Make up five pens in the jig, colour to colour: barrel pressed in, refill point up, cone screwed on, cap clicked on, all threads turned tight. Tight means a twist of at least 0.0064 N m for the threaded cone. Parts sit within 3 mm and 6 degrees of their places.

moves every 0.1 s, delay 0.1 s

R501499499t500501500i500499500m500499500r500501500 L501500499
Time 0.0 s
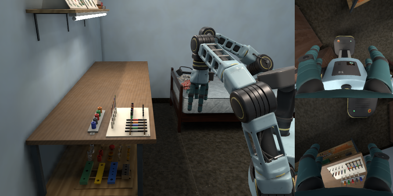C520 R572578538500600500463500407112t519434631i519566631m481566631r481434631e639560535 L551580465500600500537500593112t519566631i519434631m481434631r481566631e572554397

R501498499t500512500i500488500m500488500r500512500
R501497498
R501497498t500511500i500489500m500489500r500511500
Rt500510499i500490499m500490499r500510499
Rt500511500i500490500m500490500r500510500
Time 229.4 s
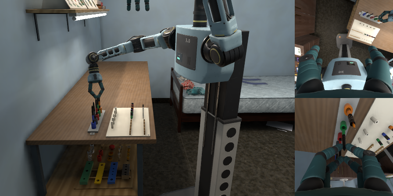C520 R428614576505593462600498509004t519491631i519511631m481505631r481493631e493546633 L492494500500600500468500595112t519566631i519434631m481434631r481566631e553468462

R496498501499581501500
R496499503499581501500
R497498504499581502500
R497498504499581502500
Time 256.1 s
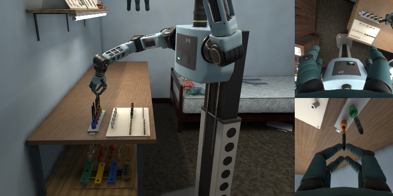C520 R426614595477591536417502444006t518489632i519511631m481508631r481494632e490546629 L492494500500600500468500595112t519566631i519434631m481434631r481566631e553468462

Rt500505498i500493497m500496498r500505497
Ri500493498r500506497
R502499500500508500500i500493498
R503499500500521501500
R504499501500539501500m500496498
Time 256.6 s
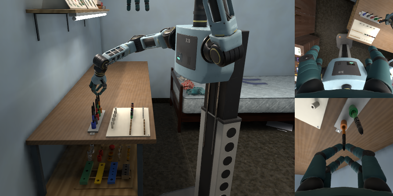C520 R426614596479591537416502447003t518491631i519510631m481508631r481495631e489547629 L492494500500600500468500595112t519566631i519434631m481434631r481566631e553468462

R505499500501557501500
R506499500501570500500
R508499498502577500500
R509499497502579500500
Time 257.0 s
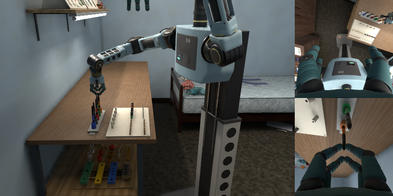C520 R427614596502590543400501501003t518491631i519510631m481508631r481495631e483550620 L492494500500600500468500595112t519566631i519434631m481434631r481566631e553468462

R509499496502580500500
R508499495502580500500
R507499494502580500500
R505499493502581500500
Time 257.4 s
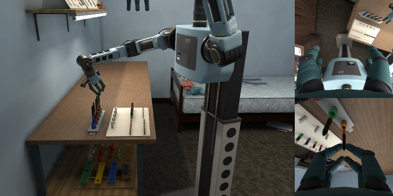C520 R430614595534590528435501576003t518491631i519510631m481508631r481495631e480553613 L492494500500600500468500595112t519566631i519434631m481434631r481566631e553468462

R503499492502581500500
R502499492502581500500
R501500493502580500500
R499499494502581500500
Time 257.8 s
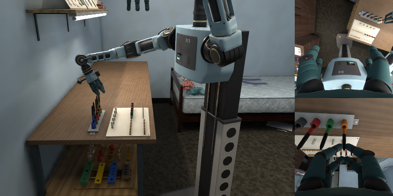C520 R431614592544590494514499599003t518491631i519510631m481508631r481495631e482554615 L492494500500600500468500595112t519566631i519434631m481434631r481566631e553468462

R498499494502581500500
R496499495501581500500
R495499496501581500500
R495499497501581501500
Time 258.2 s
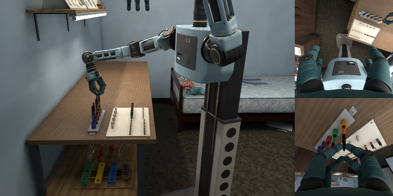C520 R429614590525591466583498555003t518491631i519510631m481508631r481495631e491554628 L492494500500600500468500595112t519566631i519434631m481434631r481566631e553468462

R495499498501581501500
R495499499500581501500
R496499500500581501500
R497499502499581501500
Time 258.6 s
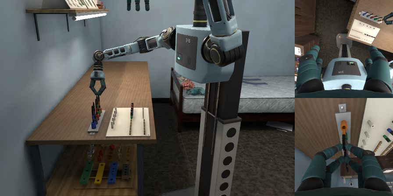C520 R426614590490592461596499473003t518491631i519510631m481508631r481495631e502546639 L492494500500600500468500595112t519566631i519434631m481434631r481566631e552468462

R498499502499581501500
R498499503499581502500
R499499503500581502500
R499498504500576502500
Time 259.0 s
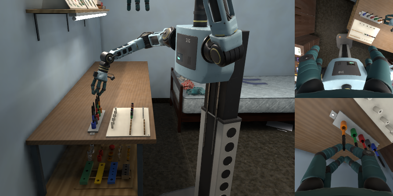C520 R425615591464592483544500410003t518491631i519510631m481508631r481495631e505543642 L492494500500600500468500595112t519566631i519434631m481434631r481566631e552468462

R499498504500568503500
R499498504501552502500
R500498502501533502500
hold
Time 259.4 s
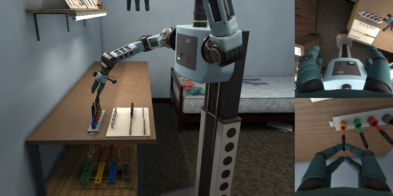C520 R424614593460591509478500402002t518491631i519509631m481508631r481495631e502550638 L492494500500600500468500595112t519566631i519434631m481434631r481566631e552468462

hold
R501499500500502500500
hold
hold
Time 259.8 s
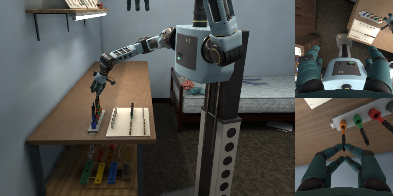C520 R424614594461591514469501405002t518491631i519509631m481508631r481495631e501550637 L492494500500600500468500595112t519566631i519434631m481434631r481566631e552468462

R501498499t500502499i500497499m500498499r500502499
R501496499500498500500t500499500i500501500m500501500r500501500
R501488498500489500500t500498500i500502500m500502500r500498500
R502479497500476500500t500496500i500505500m500504500r500495500
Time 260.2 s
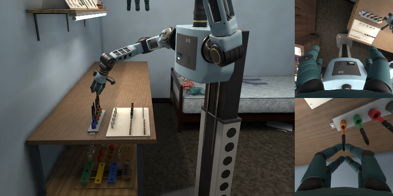C520 R424613593461591513471501404004t518490631i519510631m481509631r481494631e501550638 L492494500500600500468500595112t519566631i519434631m481434631r481566631e552468462

R507472496499459498500t500493500i500508500m500506500r500489500
R515470494500445496500i500506500m500506500
R529480492501435493500
R541491491502430492500t500499500m500503500
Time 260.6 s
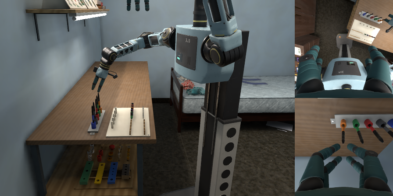C520 R427606592462592494519501402017t518483631i519516631m481515631r481485631e506540643 L492494500500600500468500595112t519566631i519434631m481434631r481566631e552468462

R551502490504428491500
R556508490506427491500
R560511491508426492500
R562513492510426493500
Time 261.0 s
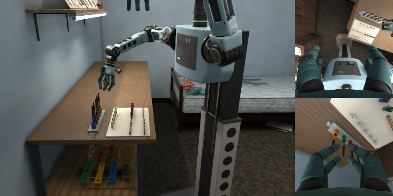C520 R443607589482596478581502442017t518483631i519517631m481516631r481484631e511532645 L492494500500600500468500595112t519566631i519434631m481434631r481566631e552468462

R564515493511427495500
R563517494512428497500
R562521497512429499500
R559526499511430501500
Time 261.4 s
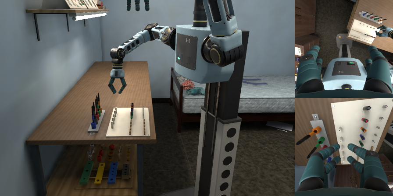C520 R462612587501599485599502514017t518483631i519517631m481517631r481484631e512529646 L492494500500600500468500595112t519566631i519434631m481434631r481566631e552468462

R555534501510433503500
R549540502509436505500
R540546503507443506500
R530548503505452506500
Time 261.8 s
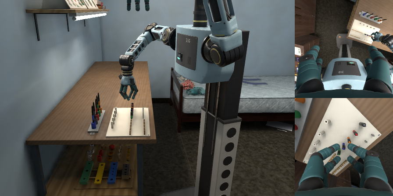C520 R477624588503600497568501574017t518483631i519517631m481517631r481484631e512531646 L492494500500600500468500595112t519566631i519434631m481434631r481566631e552468462

R519541502503467504500
R511531501
R505520500
R503512500
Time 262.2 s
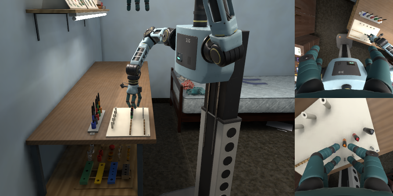C520 R482635589500600500544500590017t518483631i519517631m481517631r481484631e511537645 L492494500500600500468500595112t519566631i519434631m481434631r481566631e552468462

R502508500
hold
hold
hold
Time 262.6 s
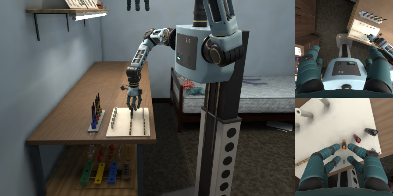C520 R482637589500600500544500590017t518483631i519517631m481517631r481484631e511539645 L492494500500600500468500595112t519566631i519434631m481434631r481566631e552468462

hold
hold
hold
R501500499
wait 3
Rt500506500i500495500m500496500r500506500
hold
R502499500t500506500m500496500
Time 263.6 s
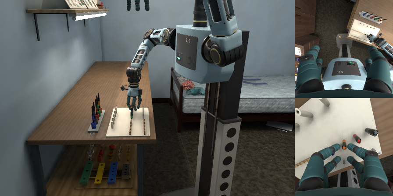C520 R482638589500600500544500590011t518487631i519514631m481514631r481487631e511539645 L492494500500600500468500595112t519566631i519434631m481434631r481566631e552468462

Rt500506500i500495500m500496500r500506500
Rt500501500i500499500m500496501r500506500
Ri500500499m500496500
Ri500500499m500495500r500505499
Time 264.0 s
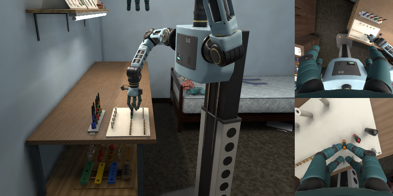C520 R482637589500600500544500590009t518489632i519514632m481510631r481493631e511539645 L492494500500600500468500595112t519566631i519434631m481434631r481566631e552468462

Rm500494500r500503500
Rt500503499i500498499m500499499r500502499
Rt500506498i500493498m500494497r500507497
R501497499t500507497i500491497m500493496r500509495
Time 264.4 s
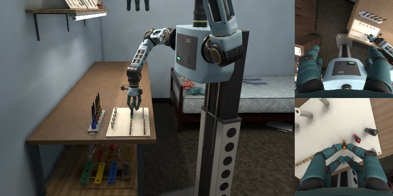C520 R482637589500600500544500590008t518490631i519514631m481508631r481495631e511539645 L492494500500600500468500595112t519566631i519434631m481434631r481566631e552468462

R501488499i500490497
R500475499500502500500
R497461498500511500500m500493497
R494451496500522500500
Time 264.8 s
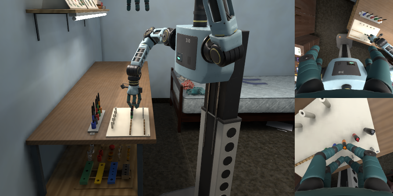C520 R482632589500600500546500589006t518491631i519513631m481508631r481496630e511534646 L492494500500600500468500595112t519566631i519434631m481434631r481566631e552468462

R483449495500533500500
R472451495500541500500
R460455496500545500500
R453458497500547500500
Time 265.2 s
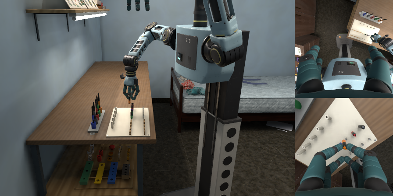C520 R475617588499600500575501566006t518491631i519513631m481508631r481496630e512529646 L492494500500600500468500595112t519566631i519434631m481434631r481566631e552468462

R449459498500547500500
R448460499500548500500
R447461499500548500500
R446463500500548500500e475530485
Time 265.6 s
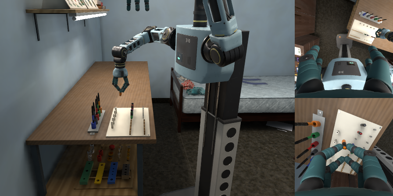C520 R458605587500600500598500521006t518491631i519513631m481508631r481496630e508536644 L492494500500600500468500595112t519566631i519434631m481434631r481566631e552468462

R444466501500547500500e471532480
R440471502500547501500
R435481503500546501500
R433493503500544501500
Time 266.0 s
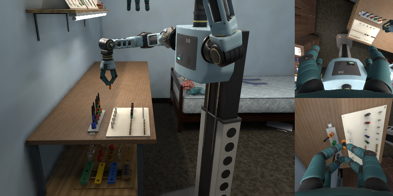C520 R440596588500600500596500472006t518491631i519513631m481508631r481496630e499546637 L492494500500600500468500595112t519566631i519434631m481434631r481566631e552468462

R446509502501534501500
R465520501501522501500
R483520501501511501500
R494514501501505501500
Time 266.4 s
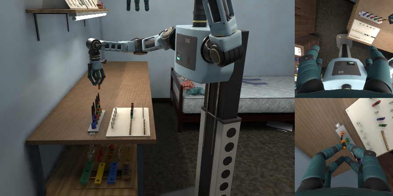C520 R426599589500600500583500445006t518491631i519513631m481508631r481496630e491552629 L492494500500600500468500595112t519566631i519434631m481434631r481566631e553468462

hold
hold
R501500499
hold
